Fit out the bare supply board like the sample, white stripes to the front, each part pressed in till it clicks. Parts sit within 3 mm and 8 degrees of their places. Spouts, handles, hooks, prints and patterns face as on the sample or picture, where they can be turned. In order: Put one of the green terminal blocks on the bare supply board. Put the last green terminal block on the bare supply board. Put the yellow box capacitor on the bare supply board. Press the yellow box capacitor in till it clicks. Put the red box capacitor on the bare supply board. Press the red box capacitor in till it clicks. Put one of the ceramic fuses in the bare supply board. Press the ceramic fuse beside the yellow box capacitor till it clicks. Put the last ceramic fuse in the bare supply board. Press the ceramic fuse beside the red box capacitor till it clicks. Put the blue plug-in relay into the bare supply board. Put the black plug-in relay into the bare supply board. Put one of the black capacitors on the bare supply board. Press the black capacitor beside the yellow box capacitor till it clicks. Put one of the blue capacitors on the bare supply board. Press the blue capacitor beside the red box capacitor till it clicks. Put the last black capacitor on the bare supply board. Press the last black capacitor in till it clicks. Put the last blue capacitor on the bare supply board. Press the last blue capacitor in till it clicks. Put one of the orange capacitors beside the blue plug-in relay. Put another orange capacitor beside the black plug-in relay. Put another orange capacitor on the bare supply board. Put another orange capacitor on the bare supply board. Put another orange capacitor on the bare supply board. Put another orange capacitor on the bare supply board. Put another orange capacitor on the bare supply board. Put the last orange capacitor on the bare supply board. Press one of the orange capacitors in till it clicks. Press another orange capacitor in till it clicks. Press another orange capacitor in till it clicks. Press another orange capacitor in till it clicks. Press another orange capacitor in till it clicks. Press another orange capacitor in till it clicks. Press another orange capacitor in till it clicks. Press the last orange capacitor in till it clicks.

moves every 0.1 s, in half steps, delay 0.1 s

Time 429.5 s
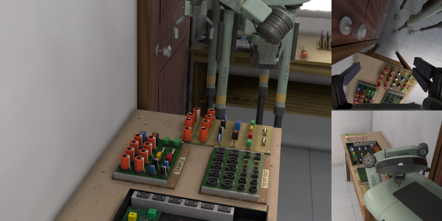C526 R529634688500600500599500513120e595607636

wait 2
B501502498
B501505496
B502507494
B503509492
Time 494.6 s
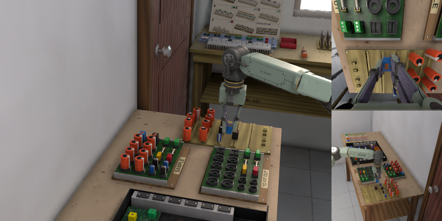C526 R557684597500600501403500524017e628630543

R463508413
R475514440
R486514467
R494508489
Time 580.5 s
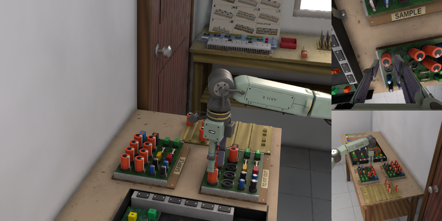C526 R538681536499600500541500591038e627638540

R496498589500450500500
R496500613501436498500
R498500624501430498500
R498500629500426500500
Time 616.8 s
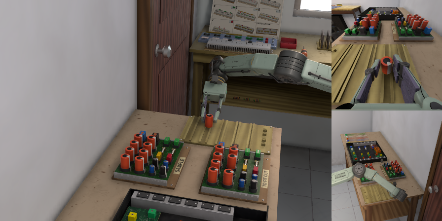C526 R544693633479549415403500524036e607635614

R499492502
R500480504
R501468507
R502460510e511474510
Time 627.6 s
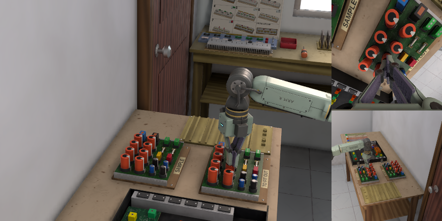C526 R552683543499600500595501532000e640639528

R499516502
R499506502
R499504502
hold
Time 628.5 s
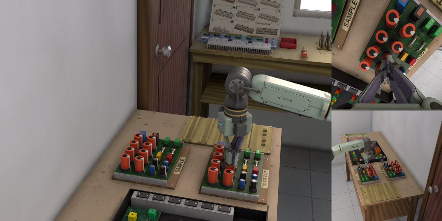C526 R552681542500600500595500531000e639638529

R488502450500512500500
R492508461500508500500
R495518478499504502500
R498526495
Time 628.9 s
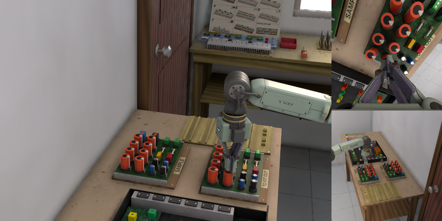C526 R550682533500600501597499524000e638638530

R500532500
R498544499
R498546499
R498542499
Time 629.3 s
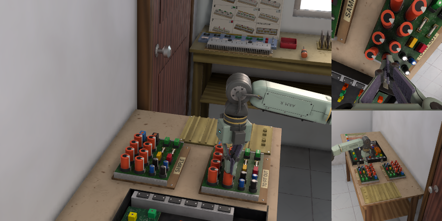C526 R549683533498600500597502524000e639639529

R500524500
R500508500
R500504500501500498500
hold
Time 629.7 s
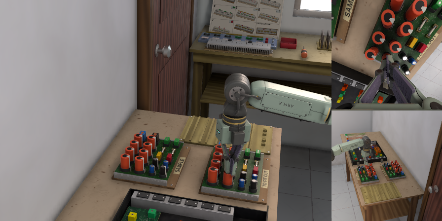C526 R549683532500600500597500524000e638639530

hold
R497496501
R492488503
R472486507
R453492511
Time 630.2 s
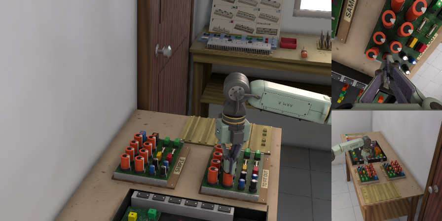C526 R549682533500600500597500524000e637638530

R449502514
R462510511
R480518506
R493526501
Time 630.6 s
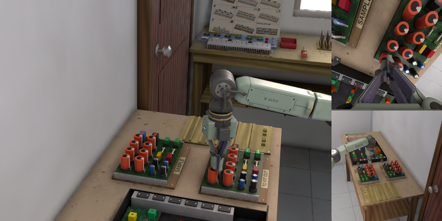C526 R539682535500600500597499524000e628638540

R498532499
R498544499
R498546499
R498542499
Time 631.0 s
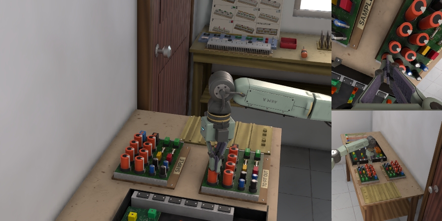C526 R539683535499600500597501524000e627639539

R498526499
R498508499
R498506499
R500504500
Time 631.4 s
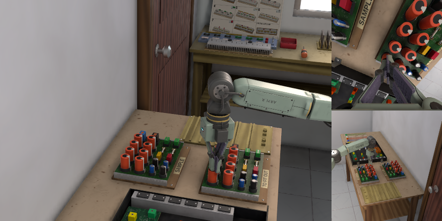C526 R539683535500600500597500524000e627639540

hold
hold
R499496502
R501488507
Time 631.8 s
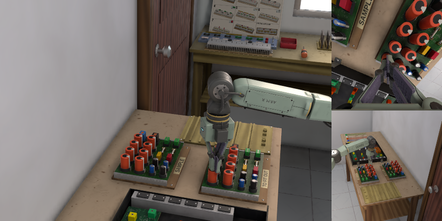C526 R539683535500600500597500524000e627639540

R507486528
R514492546
R512502550
R509508537
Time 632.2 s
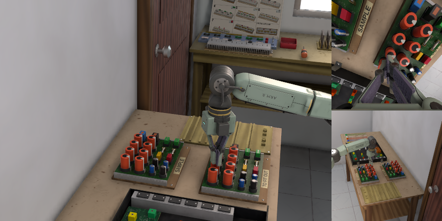C526 R540681542500600500597500524000e629638539

R506518520
R501526507
R499532502
R500544500
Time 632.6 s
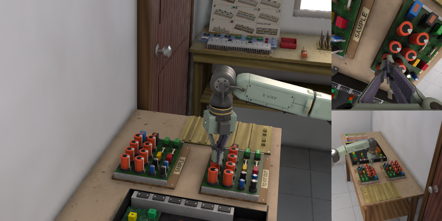C526 R541683546499600500597501524000e630638537

R498546499
R498542499
R500524500
R499508502
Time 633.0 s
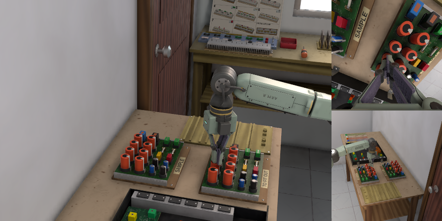C526 R541683546499600499597501524000e630639537

R499504502
hold
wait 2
R501496503
R501488507
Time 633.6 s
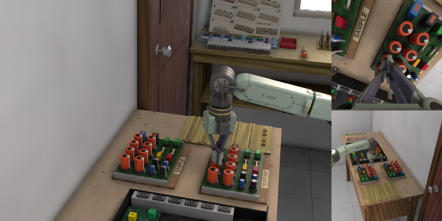C526 R541683546500600500597500524000e630639537

R505486527
R511492547
R512502550
R510508540
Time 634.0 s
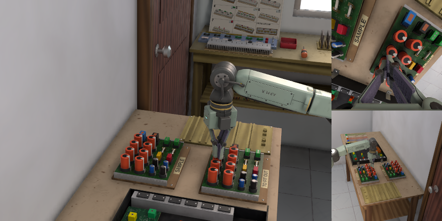C526 R543681552500600500597500524000e630637537

R506518520
R502526505
R500532500
R498544499
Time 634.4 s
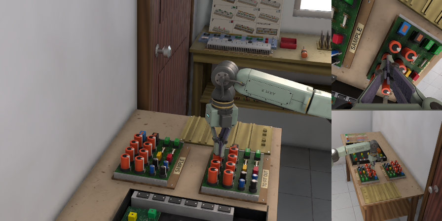C526 R544683557499600500597501524000e631638536

R498546499
R501542498
R501524498
R500508500
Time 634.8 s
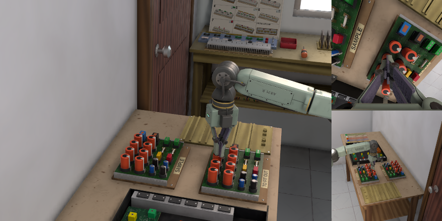C526 R544683557499600500597501524000e631638536

R500504500
hold
hold
R503496499
R508488497
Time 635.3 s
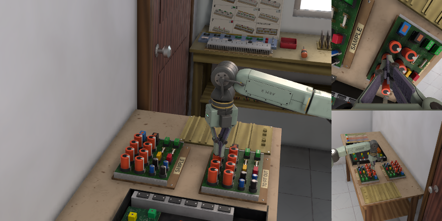C526 R544683557500600500597500524000e630638537

R528486493
R547492489
R548500487
R538508489
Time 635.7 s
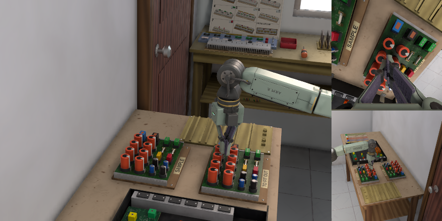C526 R550681556500600500597500524000e635637532

R520518494
R505526498
R500532500
R500542500
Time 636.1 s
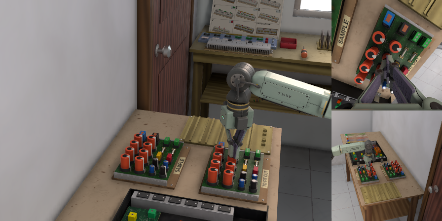C526 R555683554499600500597501524000e640638528

R500546500
R500542500
R500524500
R500506500
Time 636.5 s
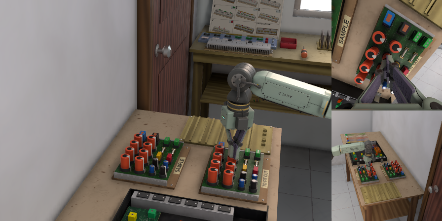C526 R555683554498600500597502524000e640638528

R501496503
R503488508
R506486529
R510492549
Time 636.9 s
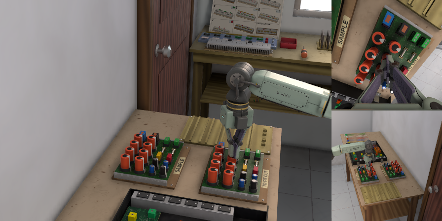C526 R555682555500600500597500524000e640637529

R510500549
R509506537
R506518520
R501526507
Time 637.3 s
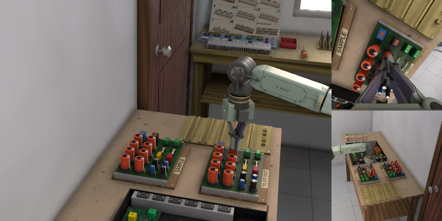C526 R557682564500600500597500524000e639636530

R500532500
R498542499
R499546497
R498542499
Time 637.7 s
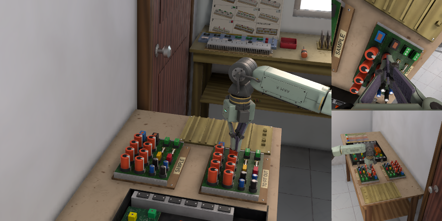C526 R558683565499600499597501524000e639637529

R498524499
R498506499
R498496499
R493488501
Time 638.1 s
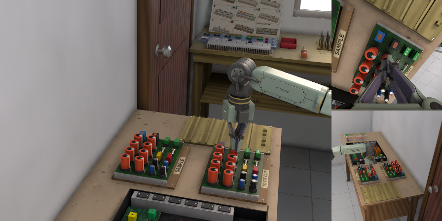C526 R558683565500600500597500524000e639637530

R472486507
R452492513
R450502512
R461508508
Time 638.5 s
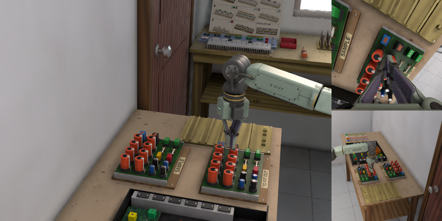C526 R552681567500600500597500524000e634636534

R479518503
R492526503
R500530500
R500544500
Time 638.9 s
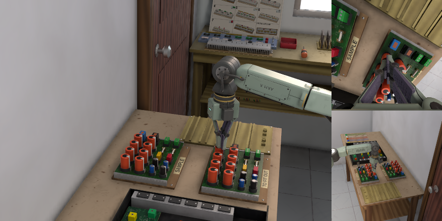C526 R547683568500600500597500524000e630637537

R498546499
R498540499
R498524499
R497508501
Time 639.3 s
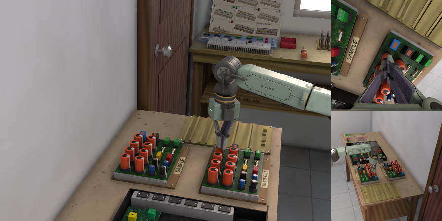C526 R547683568499600500597501524000e630637537

R499496502
R500488509
R508486530
R513492552
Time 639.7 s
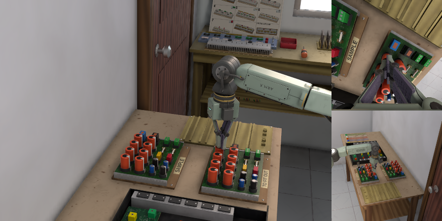C526 R547682569500600500597500524000e630637538

R512502554
R509512542e491510505
R505520522
R501528507
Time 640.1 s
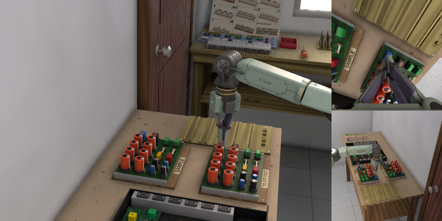C526 R549682579500600500597500524000e629636539

R500530500
R501530498
R501530498
R500540500
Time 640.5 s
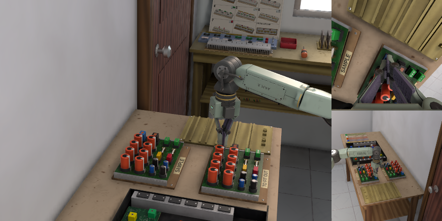C526 R549687580500600500597500524000e629639538

R500544500
R500540500
R501524498
R501508498
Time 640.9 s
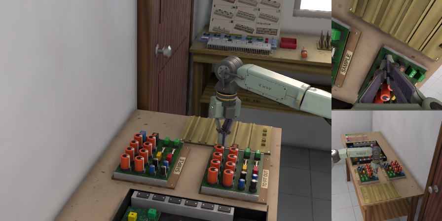C526 R549687580499600500597501524000e629639538

R500504500
hold
hold
R503496499
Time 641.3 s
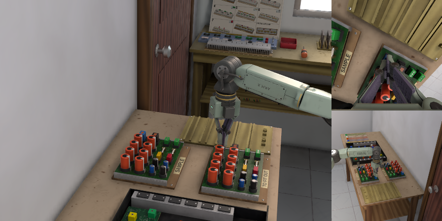C526 R549687580500600500597500524000e628639538

R508490497
R528488493
R547492489
R548500487
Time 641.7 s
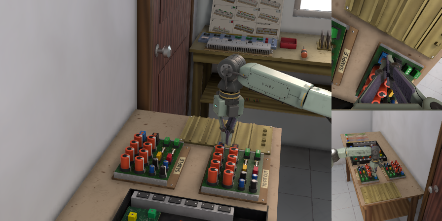C526 R554685579500600500597500524000e631638536

R538506489
R522516495
R507526499
R500532500
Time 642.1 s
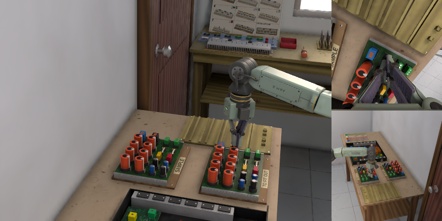C526 R560687577499600500597501524000e637638531

R500540500
R498542499
R498540499
R498524499
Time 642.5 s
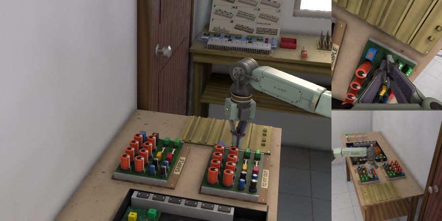C526 R561687577499600500597501524000e637639530

R498506499
R500496500
R505488498
R525486494
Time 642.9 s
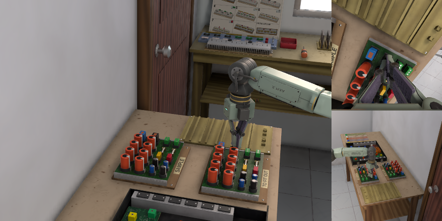C526 R561686577500600500597500524000e637638531

R544492490
R545504488
R535510490
R520514496
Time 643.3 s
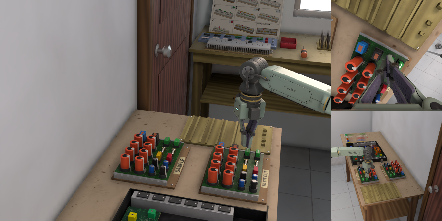C526 R569686575499600500597501524000e643637526

R506516501
R500522500
R498528499
R498532499
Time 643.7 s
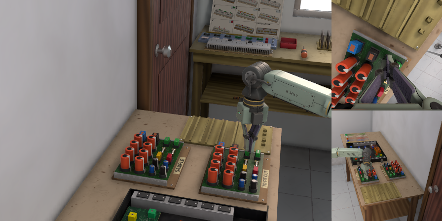C526 R570689575500600500597500524000e645639525

R498540499
R498544499
R498540499
R498524499
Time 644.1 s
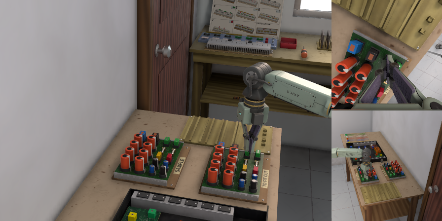C526 R571689575499600500597501524000e645640524

R500506500
R500496500
R505490498
R520486494
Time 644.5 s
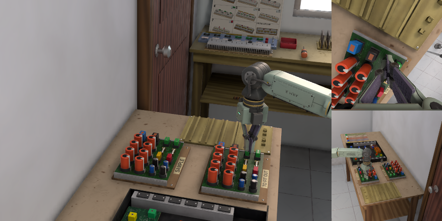C526 R571689575500600500597500524000e645639525

R535492492
R537500491
R528506493
R515516496
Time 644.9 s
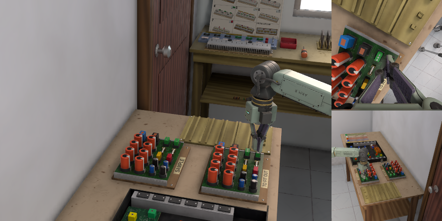C526 R577688573500600500597500524000e650638522

R505526498
R500532500
R500540500
R500542500
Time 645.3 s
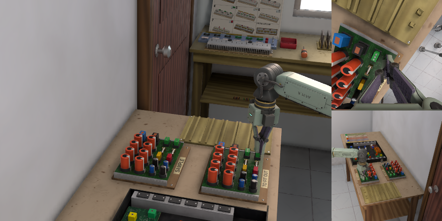C526 R579689573499600500597501524000e652639520

R500540500
R500524500
R500506500
R500494500
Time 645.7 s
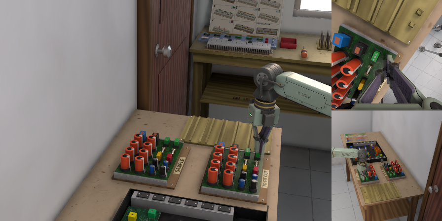C526 R579689573499600500597501524000e652639521

R500486500
R500486500
hold
hold
